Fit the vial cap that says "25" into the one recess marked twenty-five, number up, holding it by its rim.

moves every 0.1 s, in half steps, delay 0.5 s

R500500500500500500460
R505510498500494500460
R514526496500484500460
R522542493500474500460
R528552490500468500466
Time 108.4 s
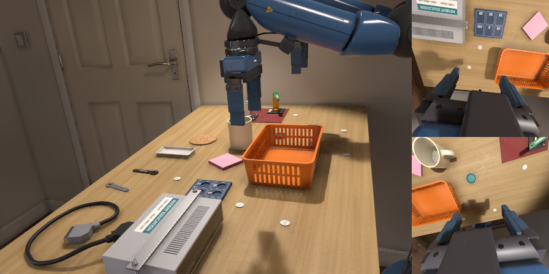C520 R577554535500600500545500589094e650521516 L521556429500600500545500590094e597519417

R531558489500464500500
R532560490500464500500
R532560490500464500500
R530560491500464500500
R530560491500464500500
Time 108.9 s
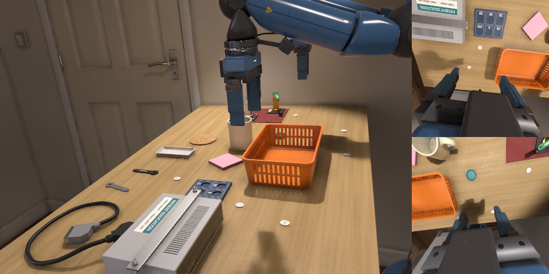C520 R581562533500600500528500596047e656523515 L521556429500600500545500590094e597518417

R530560491500464500500
R528554490500466500500
R524546492499472502500
R518534496499480502500
R513522498500486500500
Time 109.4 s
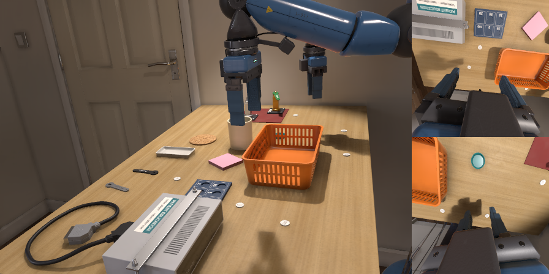C520 R589579531500600500493500600042e667526512 L521556429500600500545500590094e597518417

R505512498500492500500
R503504499
hold
hold
R511506501500488500500
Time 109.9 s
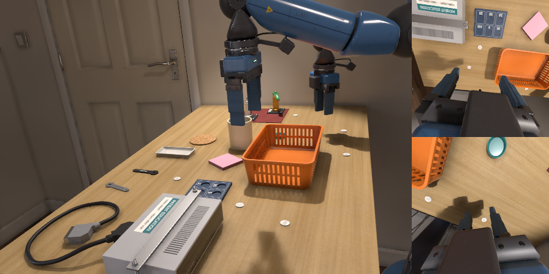C520 R595591529500600500469500595042e673527511 L521556429500600500545500590094e597518417

R520514504502474501500
R526518507502468501500
R528518508500466500500
R529518509500464500500
R528520508500464500500
R528520508500466500500
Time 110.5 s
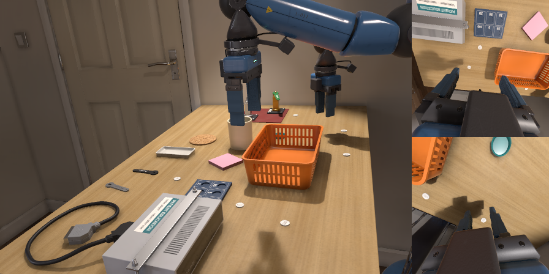C520 R597593529500600500462500592042e675527510 L521556429500600500545500590094e597518417

R529520506500466500500
R529518506500466500500
R529520506501466498500
R526522507502468501500
R521526507500472500500
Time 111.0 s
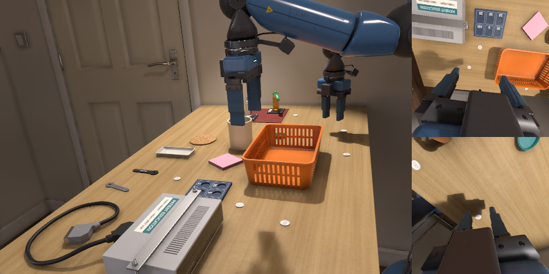C520 R604598531500600500434500575042e681528509 L521556429500600500545500590094e597518417

R515532506500482500500
R505536503500492500500
R503530499
R500518500
R500508500
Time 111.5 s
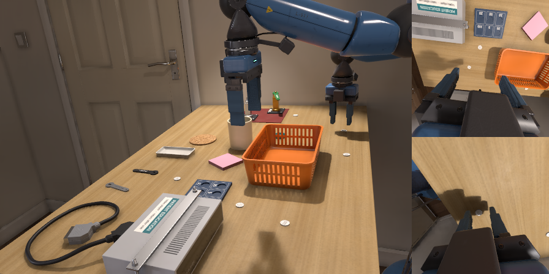C520 R612605533500600500412500548042e686528507 L521556429500600500545500590094e597518417

hold
R503508499500500500500
hold
R503506499
R503502499
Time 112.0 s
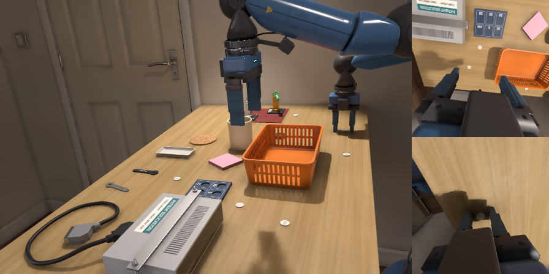C520 R613611533500600500411500545042e685528508 L521556429500600500545500590094e597518417

R501498498500500500460
R501498498500500500460
R500498500
hold
hold
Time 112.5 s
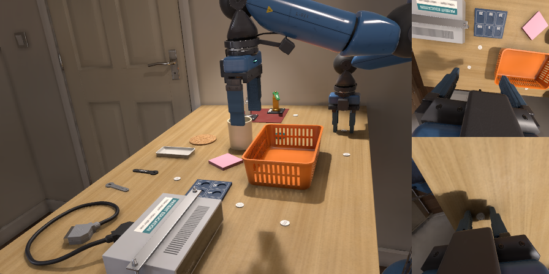C520 R613611533500600500411500545042e685528508 L521556429500600500545500590094e597519417

hold
hold
hold
hold
hold
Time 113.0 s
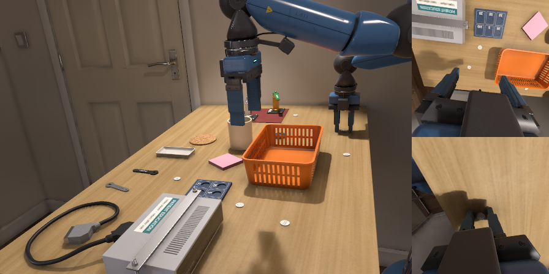C520 R613610533500600500411500545019e685528508 L521556429500600500545500590094e597519417

R500498500
R500486500
R500468500
R503444499
R500422500
R500412500
R501412498
R501422498
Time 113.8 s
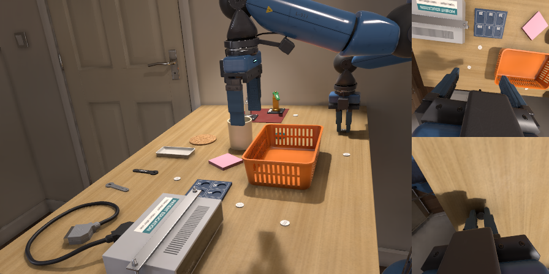C520 R613608533500600500411500545019e686528507 L521556429500600500545500590094e597518417

R500440500
R499466502
hold
hold
hold
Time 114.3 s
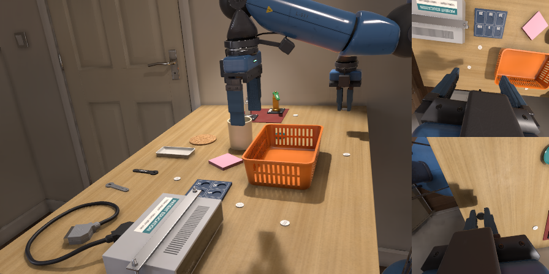C520 R613586533499600500411499545019e689528506 L521556429500600500545500590094e597518417

hold
B503502505
B509505513
B515509521
B521512528
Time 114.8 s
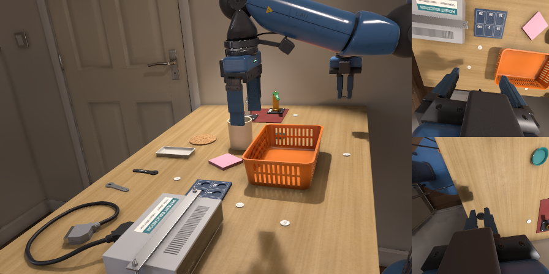C520 R613580533500600500411500545019e688528507 L521556429500600500545500590094e597518417

B525515535
B529517542
B532519546
B533521548
B533521548
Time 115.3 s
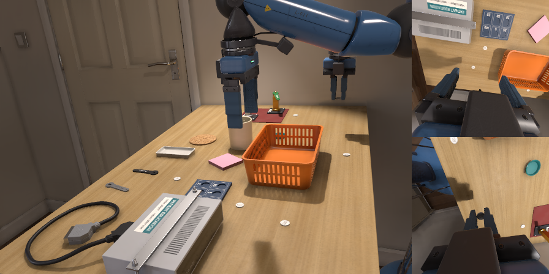C520 R602580529499600500408500539019e678528506 L516555419500600500539500592094e592519412

B533520548
B531519545
B528518541
B525515535
R504498500 B520511528
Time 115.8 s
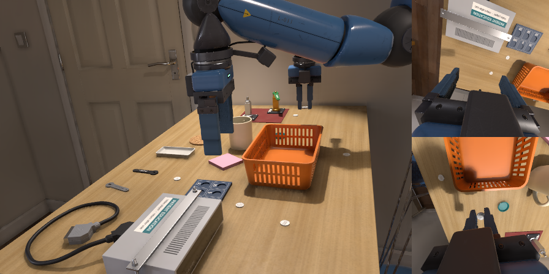C520 R569580511500600500403500523019e648528503 L503556389500600500523500597094e580518395

B514508521
B508505512
hold
hold
hold
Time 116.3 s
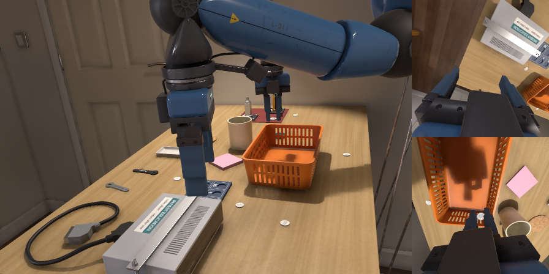C520 R543580492500600500400500508019e624528496 L497556361500600500508500600094e572518379

L502498501
hold
hold
R485500485500510500500
R470498471500522500500
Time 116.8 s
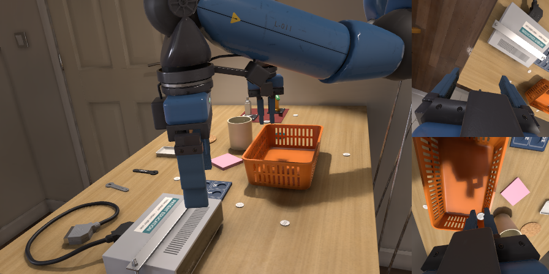C520 R541580489500600500400500506019e621528494 L497556358500600500506500600094e572518376

R460498461500530500500
R454498453500536500500
R450498449500538500500
R448498448500536500500
R447496450499538502500
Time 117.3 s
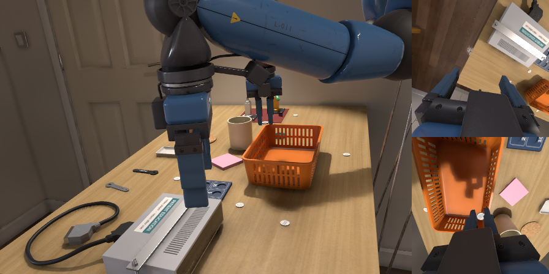C520 R538580486500600500401500514019e617528494 L497556357500600500506500600094e572519376

R449496451499538502500
R451498452498538499500
R451498452498538499500
R448504448499538502500
R448518448499536502500
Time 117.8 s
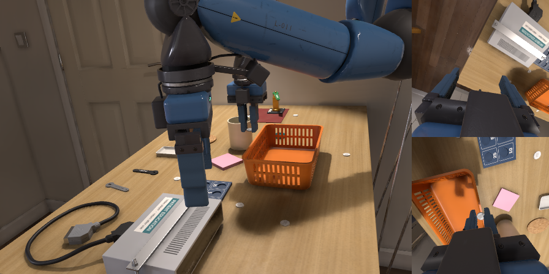C520 R524580473500600501412500548019e602527490 L497556358500600500506500600094e572519376

R453544455500532500500
R460570461500526500500
R475584475499514502500
R489584487
R497568496499500502500
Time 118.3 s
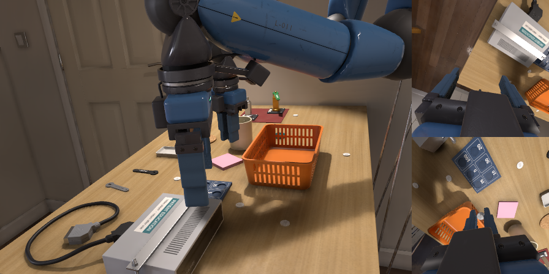C520 R509582459500600500435500576019e585522484 L497556358500600500506500600094e572519377

R500548500
R500526500
hold
hold
hold
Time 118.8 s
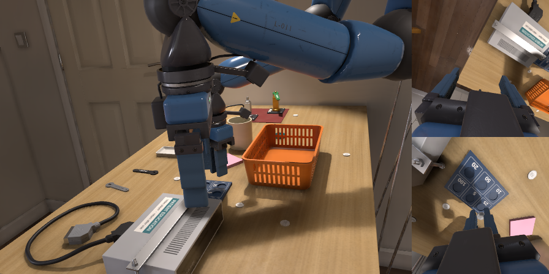C520 R503602453501600500445500583019e573515478 L497556358500600500506500600094e572519376

R500506500
R500514500
R500514500
R498508499
hold
hold
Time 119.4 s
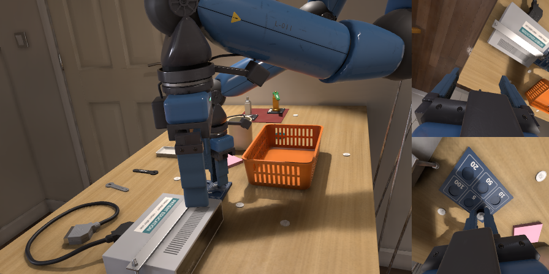C520 R503606453500600500445500583019e571513477 L497556358500600500506500600094e572519376

R502500501
hold
hold
hold
R500500500500500500510
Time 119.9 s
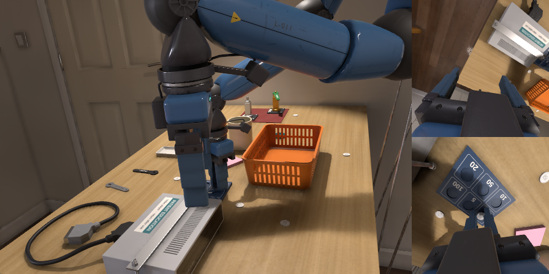C520 R503608452500600500445500583019e569512476 L497556358500600500506500600094e572519376

R500500500500500500509
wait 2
R500488500
R500472500
R502452501500500500532
R502430501
R502418501
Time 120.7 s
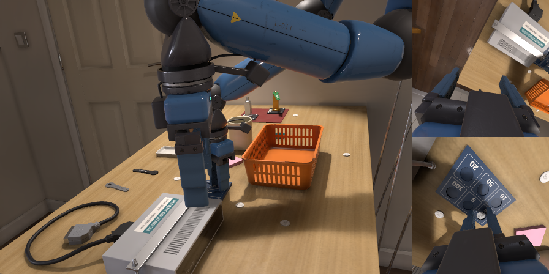C520 R503608452500600500445500583028e569512476 L497556358500600500506500600094e572519376

R500416500
R500424500
R500438500
R500460500
R500484500
